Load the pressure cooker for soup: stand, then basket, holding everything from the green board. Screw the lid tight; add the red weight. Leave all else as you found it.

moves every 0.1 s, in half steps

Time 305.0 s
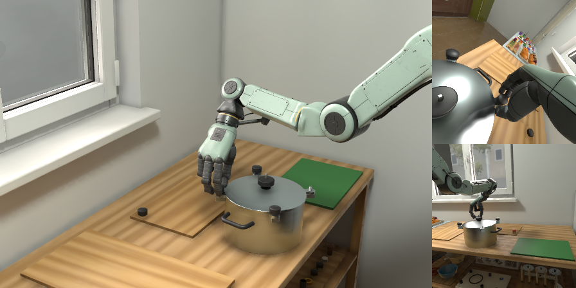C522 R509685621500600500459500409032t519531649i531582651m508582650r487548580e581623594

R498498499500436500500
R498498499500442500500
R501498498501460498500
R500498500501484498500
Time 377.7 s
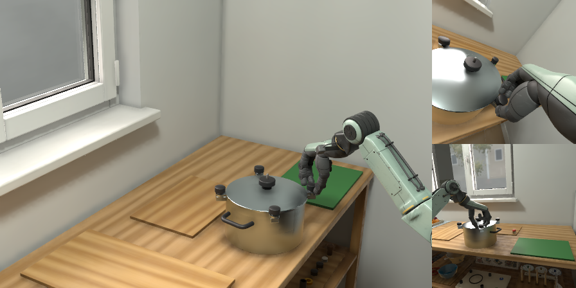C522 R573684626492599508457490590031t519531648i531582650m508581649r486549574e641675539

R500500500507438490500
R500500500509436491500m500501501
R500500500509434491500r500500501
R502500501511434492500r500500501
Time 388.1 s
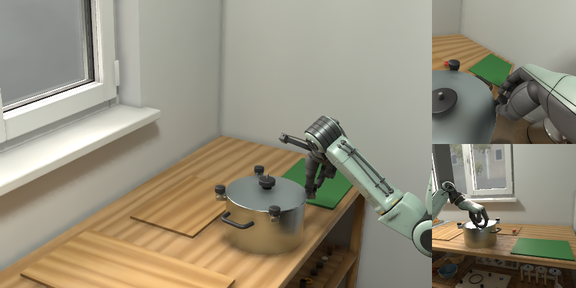C522 R573684626488598517543490590025t519533649i532578651m508578650r486551567e634676549

R502500501497434492500t500497500i500503500m500504500
R501500503500430491500
R499500502500432491500t500498500i500502500m500501500r500499501
R500498500501436489500i499502500r500498506
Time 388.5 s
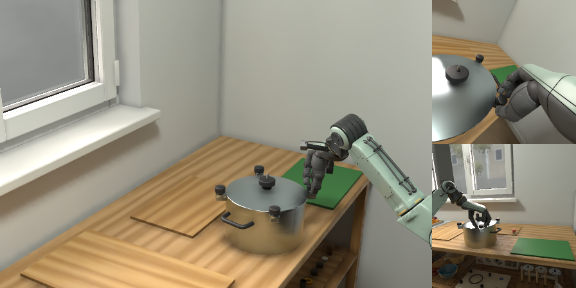C522 R573685626489599509493490599031t519531649i532581651m508581650r486551568e641675542

R500500500503438490500i499501499m501500500
R499500502505438491500r501499507
R499500502507438490500m500501500r501499506
R500500500508438488500r501499505
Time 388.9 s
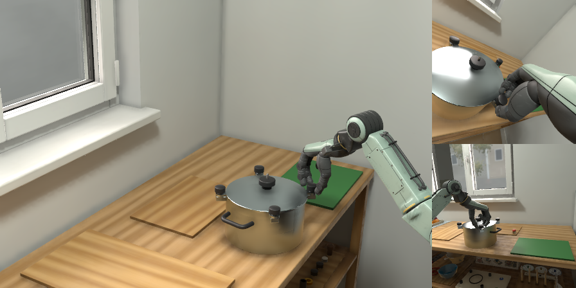C522 R573684626493599508447490584032t519531649i531581650m508581650r487549576e640675539

R500500500507436490500r500499503
R500500500509434491500t501500500r500500502
R501500498511434492500
R501500498512432495500
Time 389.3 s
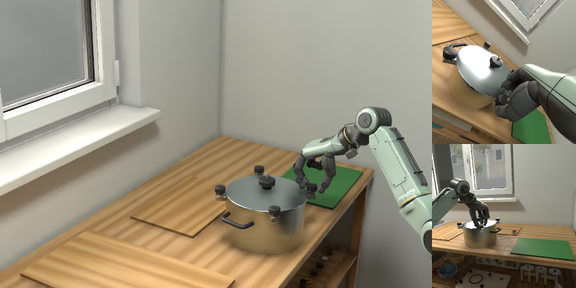C522 R573684626495599513412490547032t519531649i531581650m508582650r487548579e636676543

R503500499511430496500
R504500502508430497500
R504502502508430497500
R502502501507428499500
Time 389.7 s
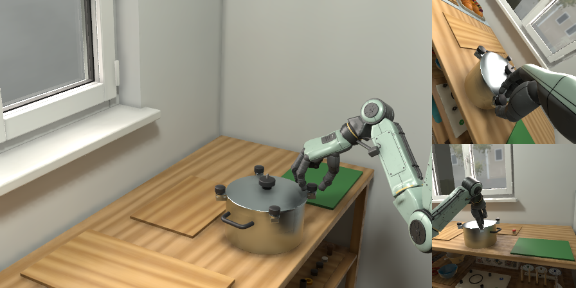C522 R573684626489598517401490495032t520531649i531581650m508582650r487548580e632676554

R502500501504438500500
R502500501500466500500
R500500500498490499500
hold
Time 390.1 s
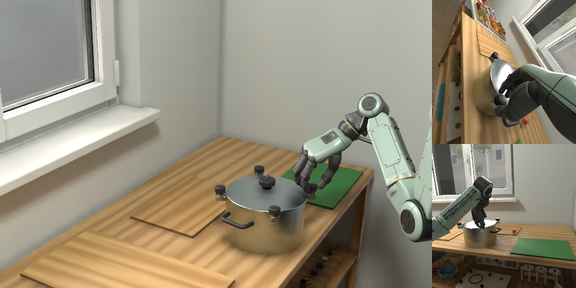C522 R573684626483597515407489466032t520531649i531581650m508582650r487548580e629675562

hold
R500500500500502500500t500503500i500498500m500498500
R500500500500506500500t500505500i500496500m500496500
R500502500498508499500t500505500m500496500
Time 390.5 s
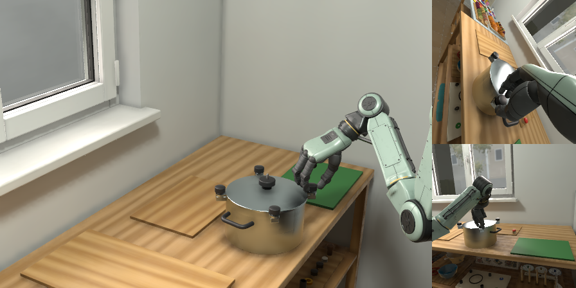C522 R573684626484597515406490468028t520533649i531580650m508580650r487548580e630675562

R500500500498510499500t500505500i500496500m500496500
R498500499498518499500t500499500i500496500m500501500
R498500499498530499500t500502499i499500500m500499500
R498500499496550500500t501506498i499499499m500498499r500500499
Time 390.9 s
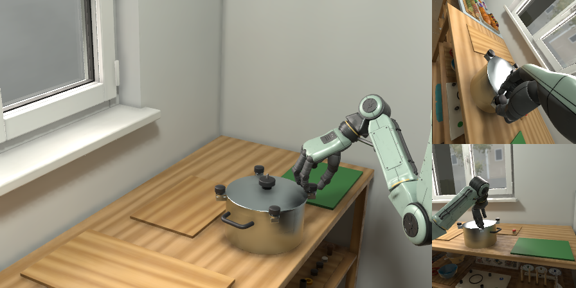C522 R573684626487598516402490482025t519534649i531577650m508579650r487548580e630676558

R498500499493568501500t501509498i499499499m500496499r500500496
R498500499490574502500t501506499m500497499
R497500501490574502500t501506499i500497500r500500496
R497500501491572504500t502507499m500497499r500500497
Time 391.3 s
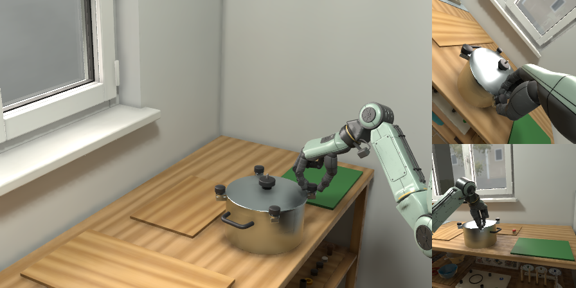C522 R573685626495599513407490536023t519536648i531577650m508578650r487549576e634676546

R500500500490568506500t502509498i499496499m500496499r500500497
R500500500491564509500r500500497
R499500502493562510500r500501497
R500500500493562510500r500501497
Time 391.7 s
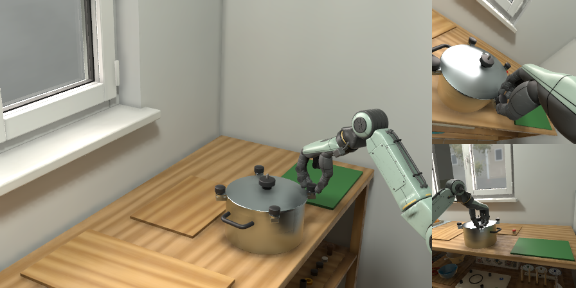C522 R573684626494599508437490577022t519536649i531577650m508578650r487549572e639675540

R500500500495562511500r500501497
R500500500496562512500
R500500500496562512500r500501498
R500500500496562512500
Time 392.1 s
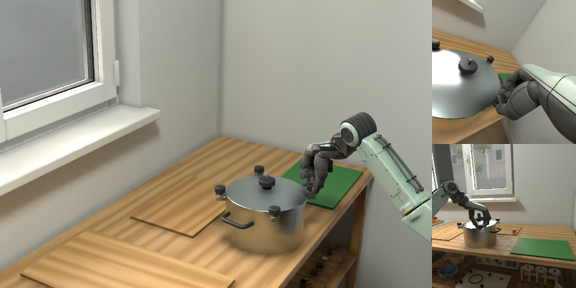C522 R573684626490599509480489597022t519536648i531578650m508578650r487550569e642675540

R501500498499564511500
R501500498502568510500i500495499r499501499
R499500497502572510500
R498498499503574508500
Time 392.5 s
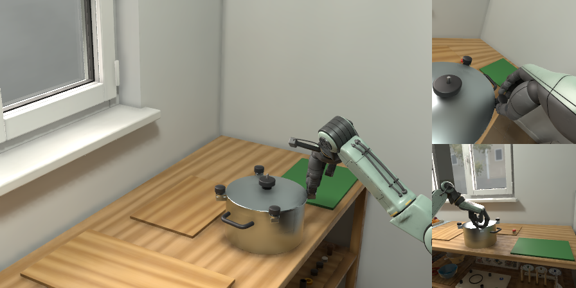C522 R573685626487598516532489594022t520536648i531578650m508578650r486551567e637676547

R498498499502560505500
R498498499501532503500
hold
hold
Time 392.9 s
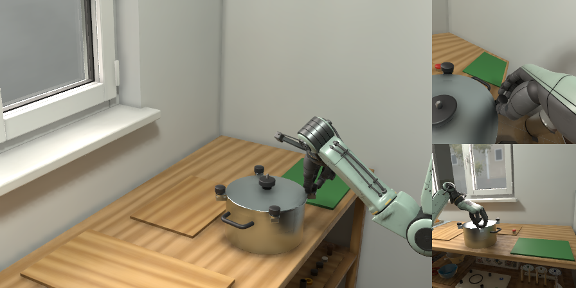C522 R573684626490597520557489581022t519536648i531577650m508578650r486551567e629676551

hold
hold
hold
R502496501
hold
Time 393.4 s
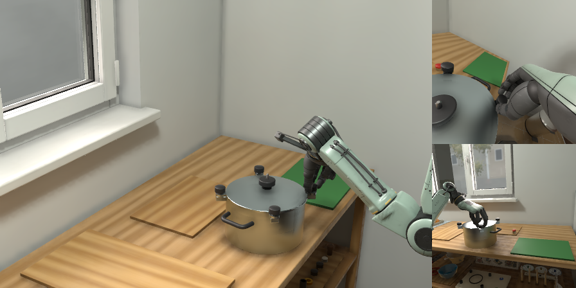C522 R573684626490598520557489582022t519536649i531577650m508577650r486551567e629676551

hold
R500498500500498500500t502507498i499496499m500497499
R500498500500494500500t501503500i500499500m500499500
R502498501500490500500t500499500i500501500m500501500
R502498501500484500500
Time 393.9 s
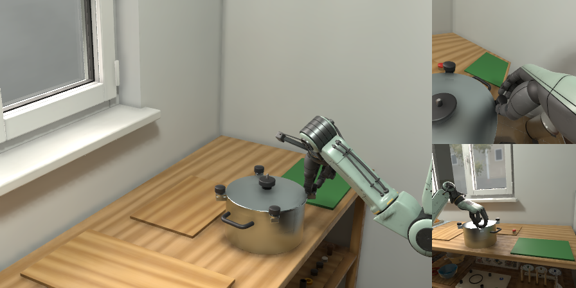C522 R573684626489598519553489584024t519535649i531578650m508578650r486551567e630676550

R500498500499466497500i500501500m500501500
R502498501498446495500t500499500i500501500m500501500
R504500502497436492500t500498500i500503500m500503500
R502500501498432490500t500497500i500503500m500504500
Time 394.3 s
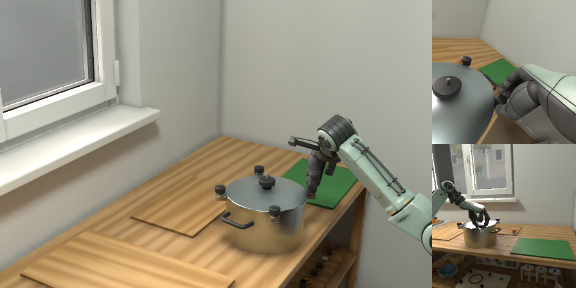C522 R573684626488598513519490598027t519533649i531579650m508580650r486551567e638676545

R500500500500432491500m500502500
R499500502503434490500r500498505
R499500502504436488500r500499506
R500502500504438488500i499500500r500500508
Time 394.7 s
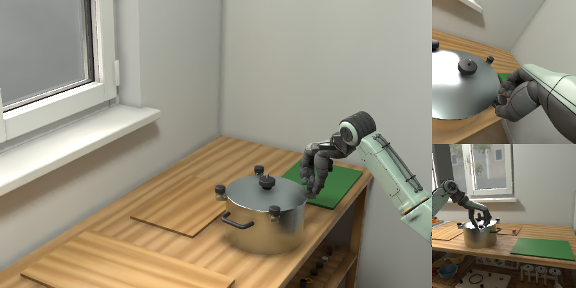C522 R573684626491599508469490594032t519531649i531582650m508582650r486550571e641675540

R500502500505438489500r501499507
R500500500507438490500
R500500500509436491500r501498504
R500500500509434491500r500499502
